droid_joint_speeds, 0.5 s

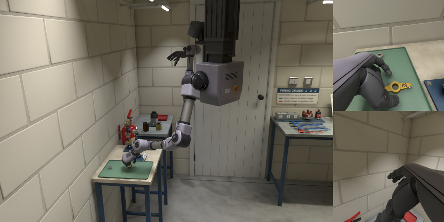R joints 61 -20 117 -5 -110 26, 579 -122 691, 45 50 -74, 89 -24 38, 96, tips 15 -12 123, 26 105 124, 5 106 125, -16 106 122, -40 102 103. L joints -15 26 86 5 -34 76, 414 465 38, 33 -33 -88, -58 -81 9, 32, tips 15 -14 124, 23 -79 125, 5 -44 74, -11 -40 66, -27 -38 60. Torso joints 681. Base. Camera -1016 1383 912, 71 -64 -28, -67 -74 -2

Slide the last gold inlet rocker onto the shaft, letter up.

[0.00, 0.00, 0.00, 0.00, 0.00, 0.00, 0.00, 0.000, 0.000, 0.000, 0.000, 0.000, 0.000, 0.000, 0.000, 0.000, 0.000, 0.000, 0.000, 0.000, 0.000, 0.000, 0.09, -0.09, -0.17, -0.04, 0.09, -0.06, 0.83, 0.000, -0.025, 0.000, -0.002, 0.023, 0.000, 0.000, 0.000, 0.000, 0.000, 0.000, 0.000, 0.000, 0.000, 0.000, 0.000, 0.000, 0.000, 0.000]
